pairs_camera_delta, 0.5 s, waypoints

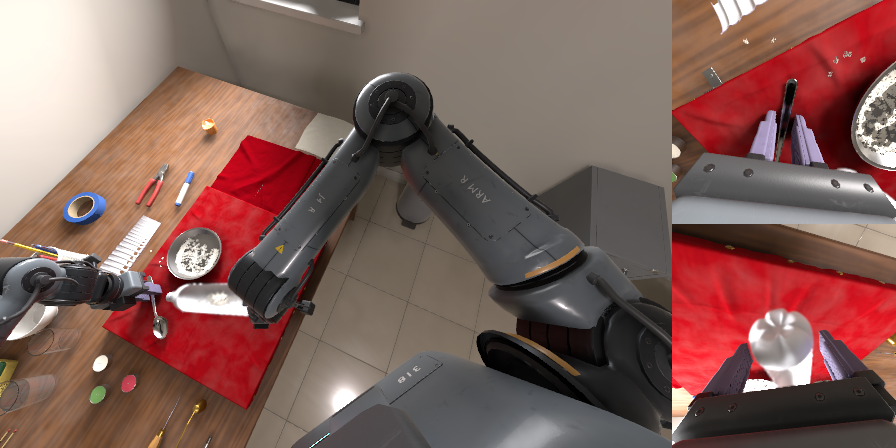R -188 194 569, -37 33 87, -3 93 -36, 89. L -521 194 628, -1 36 93, 86 -47 19, 24. Base. Camera 1441, 0 -36 -93

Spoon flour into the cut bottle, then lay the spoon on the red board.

R: position x=+0 y=-4 z=-9 rotation rx=+0.2 ry=+0.7 rz=-0.3 grip=+5 | L: position x=+0 y=-4 z=-9 rotation rx=+0.1 ry=+0.1 rz=-0.2 grip=+1 | base forward=+0 left=+0 turn_left=+0.0
